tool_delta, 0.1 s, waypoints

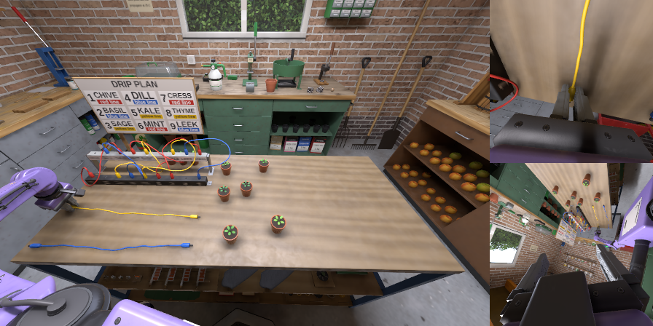R 422 49 72, -65 51 56, -37 44 -82, 94. L -726 593 386, -24 96 16, -11 14 -98, 14. Base. Head 15 42. Camera 610, 0 67 74, 100 0 0

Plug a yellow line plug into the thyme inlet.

R499500501500500500500 L492497466500499500487 B500500500 E498500
